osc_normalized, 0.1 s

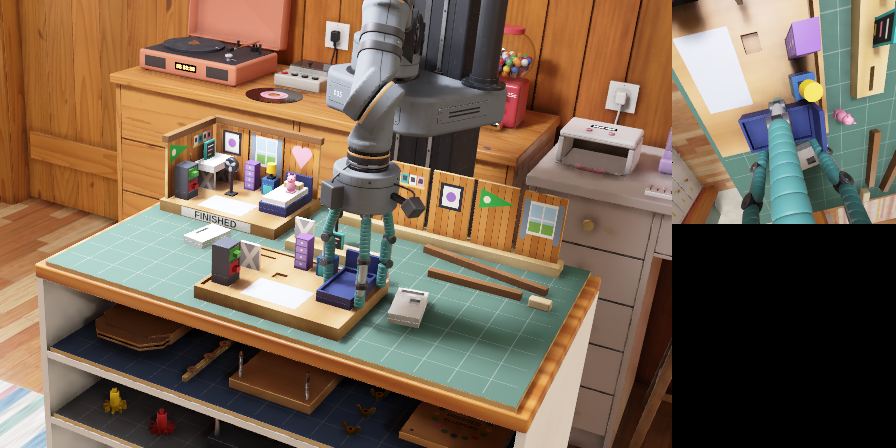R 479 411 45, 0 0 -100, -59 -80 0, 81. Base. Camera 1374 1336 681, -62 -68 -38, -76 65 7

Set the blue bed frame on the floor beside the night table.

[0.000, 0.000, 0.000, 0.000, 0.000, 0.000, -0.51, 0.000, 0.000, 0.000]
